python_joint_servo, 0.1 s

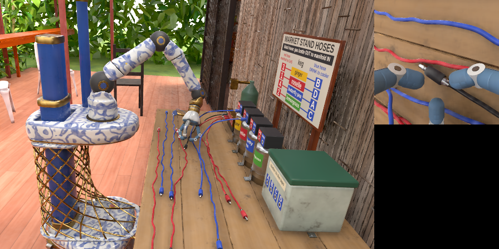R joints -19 47 -12 101 152 -57 141, 474 -61 34, -22 -57 -79, 29 74 -61, 30, tips 0 -23 132, 20 12 133, -20 11 132. Torso joints 500. Base. Camera 383 -1339 606, 7 93 -36, 100 -4 7
arm.servo_j([-0.333, 0.823, -0.212, 1.757, 2.656, -0.986, 2.462])
arm.gripper.move(0.030)
arm.move_thumb(0.000, -0.023, 0.132)
arm.move_index(0.020, 0.012, 0.133)
arm.move_middle(-0.020, 0.011, 0.132)
torso.move(0.500)
base.move(0.000, 0.000, 0.000)

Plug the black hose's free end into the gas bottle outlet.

arm.servo_j([-0.254, 0.862, -0.163, 1.677, 2.701, -1.074, 2.528])
torso.move(0.501)
